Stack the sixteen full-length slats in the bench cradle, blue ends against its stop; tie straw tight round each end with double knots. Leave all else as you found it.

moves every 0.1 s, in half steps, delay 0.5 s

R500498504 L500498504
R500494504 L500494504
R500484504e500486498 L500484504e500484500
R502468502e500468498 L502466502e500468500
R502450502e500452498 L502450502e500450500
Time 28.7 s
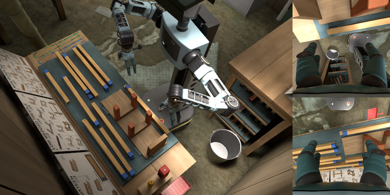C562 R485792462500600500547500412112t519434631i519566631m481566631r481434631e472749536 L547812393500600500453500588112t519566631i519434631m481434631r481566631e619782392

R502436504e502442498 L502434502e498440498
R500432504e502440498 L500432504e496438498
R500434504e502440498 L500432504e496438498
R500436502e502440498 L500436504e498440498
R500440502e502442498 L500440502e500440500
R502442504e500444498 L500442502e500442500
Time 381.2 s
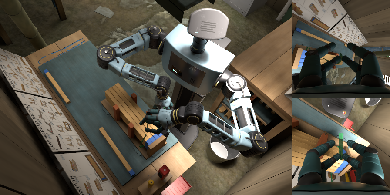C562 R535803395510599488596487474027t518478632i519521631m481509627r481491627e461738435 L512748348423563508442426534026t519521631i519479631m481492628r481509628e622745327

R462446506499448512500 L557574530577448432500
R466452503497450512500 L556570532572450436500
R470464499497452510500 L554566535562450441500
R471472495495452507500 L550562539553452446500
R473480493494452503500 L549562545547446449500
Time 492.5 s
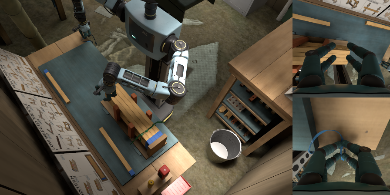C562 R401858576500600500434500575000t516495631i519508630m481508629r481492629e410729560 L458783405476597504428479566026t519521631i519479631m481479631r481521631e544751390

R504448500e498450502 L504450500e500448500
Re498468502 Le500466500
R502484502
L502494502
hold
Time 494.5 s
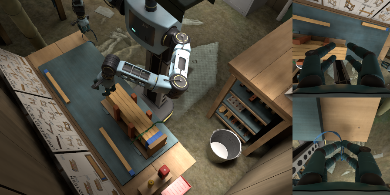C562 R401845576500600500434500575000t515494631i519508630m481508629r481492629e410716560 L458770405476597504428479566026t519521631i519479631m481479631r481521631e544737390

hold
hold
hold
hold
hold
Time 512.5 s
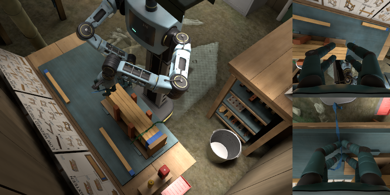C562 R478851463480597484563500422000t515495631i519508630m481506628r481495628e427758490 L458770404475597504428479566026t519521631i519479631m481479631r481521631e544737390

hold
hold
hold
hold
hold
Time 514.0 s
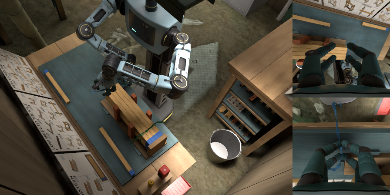C562 R478851463480597484563500422000t515495631i519508630m481506628r481495628e427758490 L458770404475597504428479566026t519521631i519479631m481479631r481521631e544737390

hold
hold
Rm500503502r500497502
hold
Rr500497502
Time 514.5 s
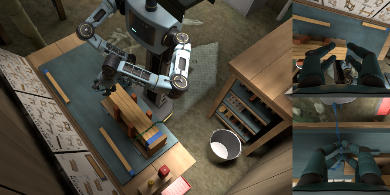C562 R478851463480597484563500422000t515495631i519508630m481506628r481494628e427758490 L458770404475597504428479566026t519521631i519479631m481479631r481521631e544737390

Rm500503502r500497502
hold
Rr500498501
hold
hold
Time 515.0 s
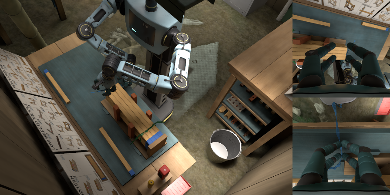C562 R478851463480597484563500422000t515495631i519508630m481508630r481492629e427758490 L458770404475597504428479566026t519521631i519479631m481479631r481521631e544737390

hold
hold
hold
hold
hold
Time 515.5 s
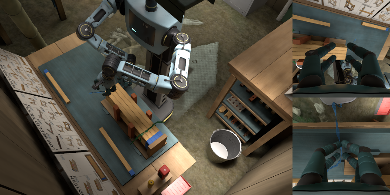C562 R478851463480597484563500422000t515495631i519508630m481511631r481490631e427758490 L458770404475597504428479566026t519521631i519479631m481479631r481521631e544737390

hold
hold
hold
hold
hold
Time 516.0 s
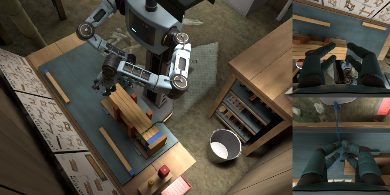C562 R478851463480597484563500422000t515495631i519508630m481511631r481490631e427758490 L458770404475597504428479566026t519521631i519479631m481479631r481521631e544737390

hold
hold
hold
hold
hold
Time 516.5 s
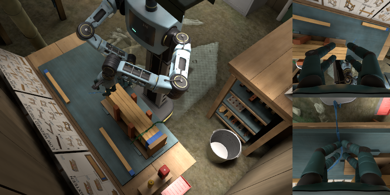C562 R478851463480597484563500422000t515495631i519508630m481511631r481490631e427758490 L458770404475597504428479566026t519521631i519479631m481479631r481521631e544737390

hold
hold
hold
hold
hold
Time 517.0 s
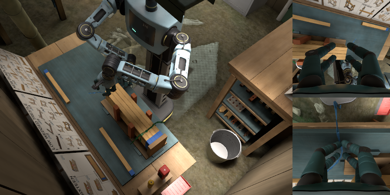C562 R478851463480597484563500422000t515495631i519508630m481511631r481490631e427758490 L458770404475597504428479566026t519521631i519479631m481479631r481521631e544737390

hold
hold
hold
hold
hold
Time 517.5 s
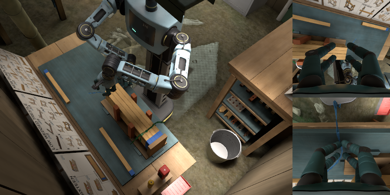C562 R478851463480597484563500422000t515495631i519508630m481511631r481490631e427758490 L458770404475597504428479566026t519521631i519479631m481479631r481521631e544737390

hold
hold
hold
hold
hold
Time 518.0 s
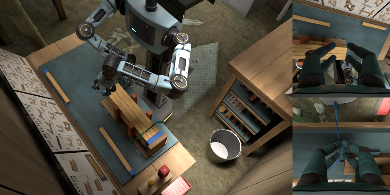C562 R478851463480597484563500422000t515495631i519508630m481511631r481490631e427758490 L458770404475597504428479566026t519521631i519479631m481479631r481521631e544737390

hold
hold
hold
hold
hold
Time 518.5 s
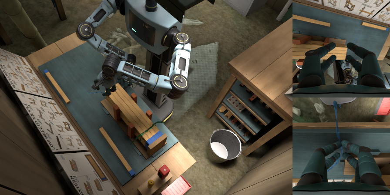C562 R478851463480597484563500422000t515495631i519508630m481511631r481490631e427758490 L458770404475597504428479566026t519521631i519479631m481479631r481521631e544737390

hold
hold
hold
hold
hold
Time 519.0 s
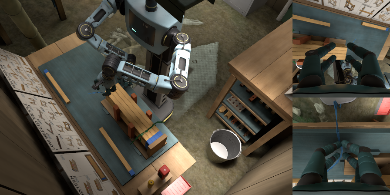C562 R478851463480597484563500422000t515495631i519508630m481511631r481490631e427758490 L458770404475597504428479566026t519521631i519479631m481479631r481521631e544737390

hold
hold
hold
hold
hold
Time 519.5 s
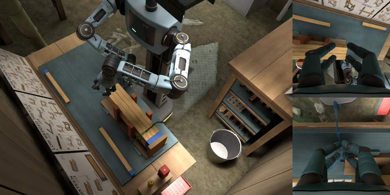C562 R478851463480597484563500422000t515495631i519508630m481511631r481490631e427758490 L458770404475597504428479566026t519521631i519479631m481479631r481521631e544737390

hold
hold
hold
hold
L491506515500504498500t500494500i500506500m500505500r500494500
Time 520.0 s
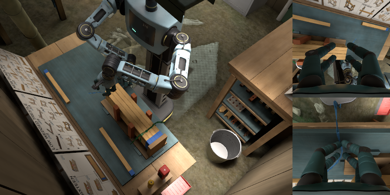C562 R478851463480597484563500422000t515495631i519508630m481511631r481490631e427758490 L458770404475597504428479566026t519521631i519479631m481479631r481521631e544737390

L479512530499508494500
L459526554499516490500t500494500m500505500r500494500
L442536576499522486500t500494500i500506500m500505500r500494500
L429550594500528484500t500494500i500506500m500505500r500494500
L424560604500532482500t500494500m500505500r500494500
L426568602498534482500t500494500i500506500m500505500r500494500
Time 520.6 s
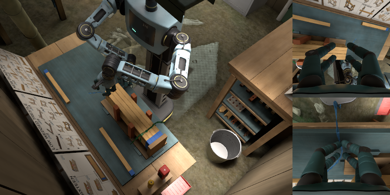C562 R478851463480597484563500422000t515495631i519508630m481511631r481490631e427758490 L458770405476597504428479566024t519520632i519480631m481480631r481520631e544737391

L433576595498536482500t500494500i500506500m500505500r500494500
L448588584496538484500i500506500m500505500r500494500
L462604576496540484500m500505500
L473626571496542484500t500497499i500504499m500502499r500497499
L481642570496546484500t500496498i500506497m500504498r500495498
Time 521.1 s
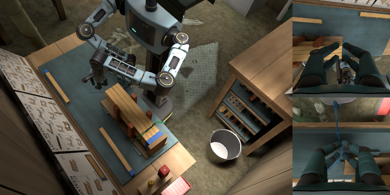C562 R478851463480597484563500422000t515495631i519508630m481511631r481490631e427758490 L447778419486599507437486577006t519510632i519488631m481487631r481511631e527738395

L489656567496546484500i500505498
L497660565497542486500t500496498i500506497m500505498r500495498
L504650554497534488500t500496498i500507497m500505498r500495497
L508636543497526492500
L513616529498516496500i500506497r500495497
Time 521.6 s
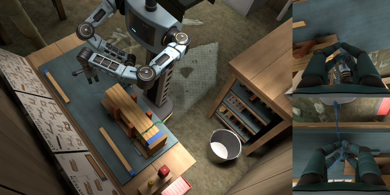C562 R478851463480597484563500422000t515495631i519508630m481511631r481490631e427758490 L436799437503600506461495592000t519506632i519493632m481492632r481506632e506747410

L518602518
L519586510
L519576508500502502500
L515558505t500497498r500495498
L512542503
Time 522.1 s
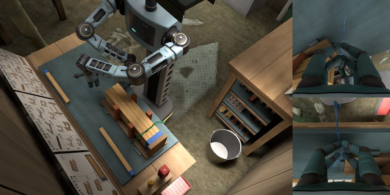C562 R478851463480597484563500422000t515495631i519508630m481511631r481490631e427758490 L436826448514599503484499599000t519505631i519493632m481492631r481505631e499758420

L508526503i500505497
hold
Li500505498
Li500505498
Lt500497499
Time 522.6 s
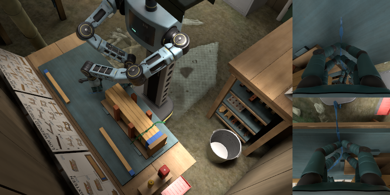C562 R478851463480597484563500422000t515495631i519508630m481511631r481490631e427758490 L439844450514599502488500599000t519505631i519493631m481492631r481505631e499766425

Li500505498
L502498500t500498499
L502500500m500504498
L502504500r500496498
L502510500i500504498
L502516502
L502518500
L502518500
L502516500
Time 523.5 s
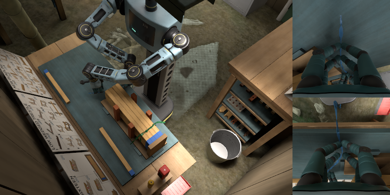C562 R478851463480597484563500422000t515495631i519508630m481511631r481490631e427758490 L440848450514599502488500599000t519506631i519493631m481492631r481505631e500767425

L502512500
L502508500
Lt500495498i500507497m500506497r500493497
Lt500490496i500513494m500512494r500487493
Lt500488495i500517492m500516492r500484491
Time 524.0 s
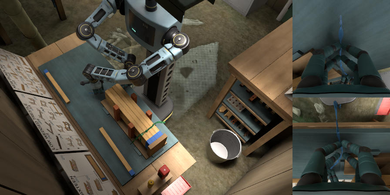C562 R478851463480597484563500422000t515495631i519508630m481511631r481490631e427758490 L440850450514599502488500599000t519506631i519493631m481492631r481505631e500769426

hold
Lt500489495
Li500517492
Rt503484500i500512501m500509500r500491500 Lr500484492
Rt503479500i500513501m500510500r500489500
R498500500500500500500t504478499i500514501 Lt500488495i500518492
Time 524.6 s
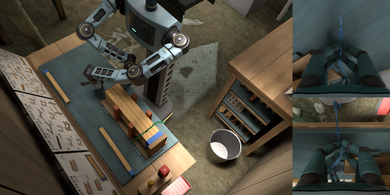C562 R478851463480597484563500422000t515495631i519508630m481511631r481490631e427758490 L440852450513599502488500599000t518504630i519493630m481493630r481504630e500769427

R498498500500500498500t503484499i500512501r500495500
R498496500502500498500t502491499i500511501
R500492502502502498500t500503501
R500490504504506496500t499508501i500502500
R501488508505512493500i500498500 L502506502
R499490512507518491500i500497500
R500490516507522489500i500497500
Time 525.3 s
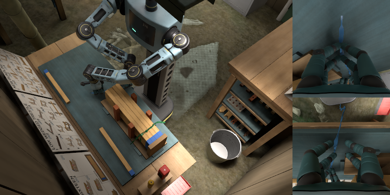C562 R478851463480597484563500422029t519473630i519518630m481520631r481480631e426758491 L440852450513599502488500599000t518504631i519493631m481493630r481504631e500769427

R500490516507522489500
R500492516505518491500
R499496512503514494500
hold
hold
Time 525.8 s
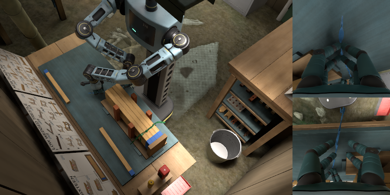C562 R478849464483598489557500418028t519478631i519523631m481521631r481479631e424758493 L440852450513599502488500599000t518504631i519494631m481493630r481504631e500769427

hold
hold
hold
hold
R500500498
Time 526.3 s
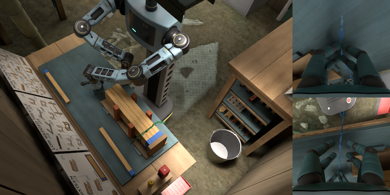C562 R478848467487599493548500412027t519478631i519521631m481521631r481479631e422758495 L440852450513599502488500599000t518504631i519493631m481493630r481504631e500769427

hold
hold
hold
hold
hold
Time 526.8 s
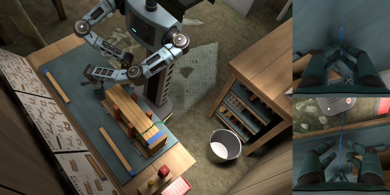C562 R478848467488599493548500412027t519478631i519521631m481521631r481479631e422758495 L440852450513599502488500599000t518504631i519493631m481493630r481504631e500769427

hold
hold
hold
hold
hold
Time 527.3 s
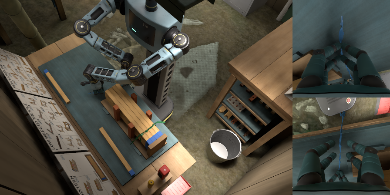C562 R478848466488599493548500412027t519478631i519521631m481521631r481479631e422758495 L440852450513599502488500599000t518504631i519493631m481493630r481504631e500769427

hold
hold
hold
hold
hold
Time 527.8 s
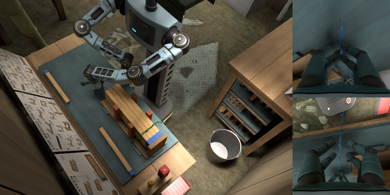C562 R478848466488599493548500412027t519478631i519521631m481521631r481479631e422758495 L440852450513599502488500599000t518504631i519493631m481493630r481504631e500769427

hold
hold
R500502502502500498500
R502504502504502496500
R502510504503504494500
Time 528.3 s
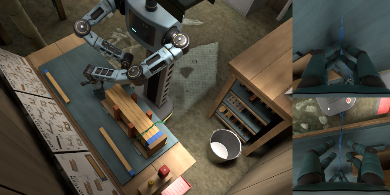C562 R478848466488599493548500412027t519478631i519521631m481521631r481479631e422758495 L440852450513599502488500599000t518504631i519493631m481493630r481504631e500769427

R502514504505504489500
R501516506505506489500
R500516504507506487500
R500514504505506489500
R502510502503504492500
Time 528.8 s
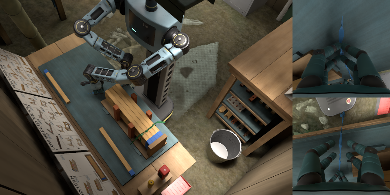C562 R478849467489599494547500412027t519478631i519521631m481521631r481479631e421759496 L440852450513599502488500599000t518504631i519493631m481493630r481504631e500769427

R502506504
hold
R500502502
hold
hold
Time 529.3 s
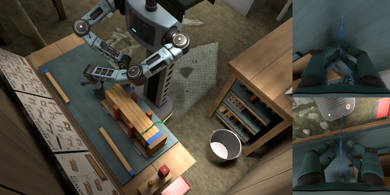C562 R478851467495600498544500410027t519478631i519521631m481521631r481479631e420760498 L440852450513599502488500599000t518504631i519493631m481493630r481504631e500769427

Rm500495499r500504499
Rm500493498r500507498
hold
Rm500493498r500507498
Rm500494498r500506498
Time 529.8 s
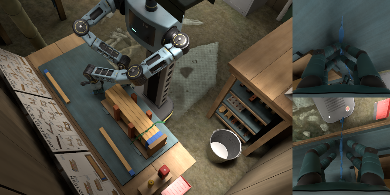C562 R478852468498600498543500410027t519478631i519521631m481521631r481479631e420761499 L440852450513599502488500599000t518504631i519493631m481493630r481504631e500769427

Rm500494497r500506497
Rm500494497r500506497
Rm500494497r500506497
Rm500494497r500506497
Rm500494497r500506497
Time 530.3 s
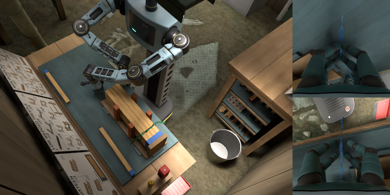C562 R478852468498600498543499410027t519478631i519521631m481513629r481487629e420761499 L440852450513599502488500599000t518504631i519493631m481493630r481504631e500769427

Rm500494497r500506497
hold
Rm500494497r500506497
hold
hold
Rm500505502r500496502
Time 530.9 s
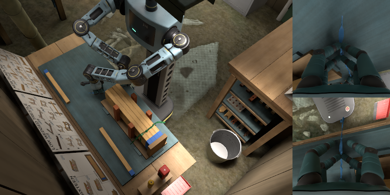C562 R478852468498600498543499410027t519478631i519521631m481506626r481493626e420761499 L440852450513599502488500599000t518504631i519493631m481493630r481504631e500769427

hold
Rm500505502r500496502
Rm500503502r500497502
Rm500502501
Rm500502501r500498501
Rm500502501r500498501
Rr500498501
Rm500502501
Rm500502501r500498501
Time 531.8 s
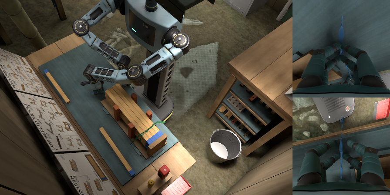C562 R478852468498600498543499410027t519478631i519521631m481511628r481489628e420761499 L440852450513599502488500599000t518504631i519493631m481493630r481504631e500769427

Rr500498501
Rm500501501r500498501
Rm500501501
Rm500501501r500499501
R500500500502500498500r500499501
R500502500504500496500
R502502502503500494500
R502502502503500494500
R502502502503500494500
hold
Rm500500501r500499501
hold
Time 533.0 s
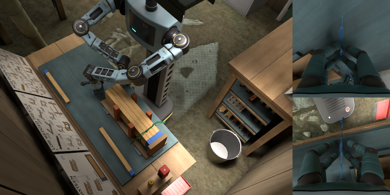C562 R478852467499600499543500410027t519478631i519521631m481515631r481485631e419761499 L440852450513599502488500599000t518504631i519493631m481493630r481504631e500769427

hold
Rm500493498r500507498
hold
Rm500494498r500506498
Rm500499500r500501500
